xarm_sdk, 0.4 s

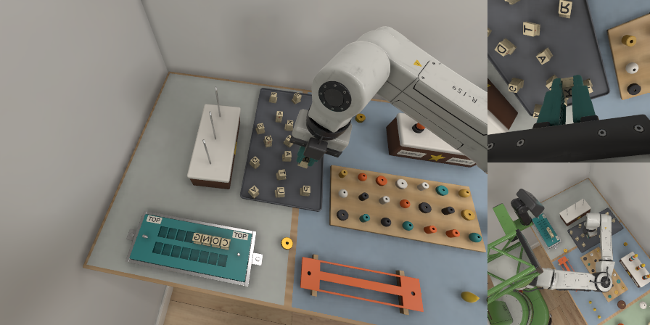R 757 113 896, 0 0 -100, -17 -99 0, 15. Base. Head 11 64. Camera 503 207 1350, 43 8 -90, 19 -98 0
arm.set_servo_cartesian([757.4, 113.2, 895.9, -179.7, -0.2, -9.7])
arm.set_gripper_position(135)
base.move(0.0, 0.0, 0.0)
head.move(10.9, 64.3)

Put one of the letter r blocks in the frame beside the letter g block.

arm.set_servo_cartesian([693.0, 185.3, 912.0, -179.9, -0.3, 21.2])
arm.set_gripper_position(71)
head.move(11.1, 64.2)
